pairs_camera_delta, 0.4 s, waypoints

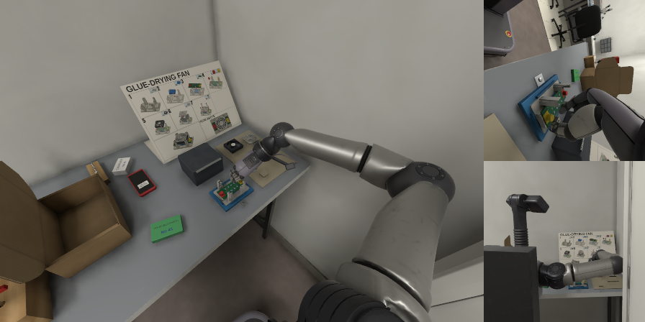R -7 54 605, -31 40 86, -74 47 -48, 11, tips 12 23 105, 13 56 105, 5 36 59, -8 34 53. Base. Head -27 44. Camera 512, 0 -72 -70

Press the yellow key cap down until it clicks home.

position x=+0 y=+0 z=+0 rotation rx=+0.0 ry=+0.0 rz=+0.0 grip=-9 thumb thumb_x=+0 thumb_y=+7 thumb_z=-1 index index_x=+0 index_y=-5 index_z=+0 middle middle_x=+0 middle_y=+1 middle_z=+3 ring ring_x=+0 ring_y=+0 ring_z=+2 | base forward=+0 left=+0 turn_left=+0.0
